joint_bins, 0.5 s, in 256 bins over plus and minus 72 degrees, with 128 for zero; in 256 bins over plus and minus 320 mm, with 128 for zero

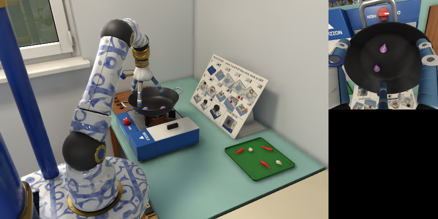R joints -43 39 18 78 -12 65 8, 375 441 190, -1 0 -100, 58 81 0, 142, tips 0 -82 147, 71 41 147, -70 41 147. Torso joints 525. Base. Camera 55 -609 738, 32 81 -50, 92 -39 -5

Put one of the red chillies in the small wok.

143 120 125 136 132 128 121 195 128 134 128 121 124 128 135 124 128 128 128 128 128
